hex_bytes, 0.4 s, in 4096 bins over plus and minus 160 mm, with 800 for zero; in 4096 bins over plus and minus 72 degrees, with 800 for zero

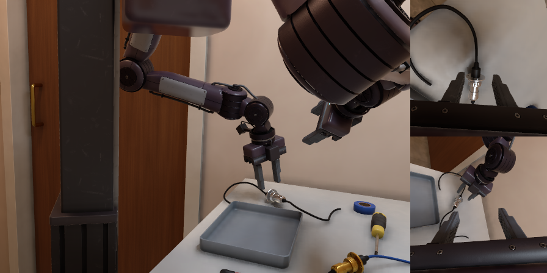R 241 106 804, -21 47 86, 32 -80 52, 65. L 193 297 1007, 22 96 14, 85 -26 46, 46. Base. Camera 1177, 1 17 98, 100 -5 0

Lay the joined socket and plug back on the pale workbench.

800800800800800800688804818540800800800957800800800
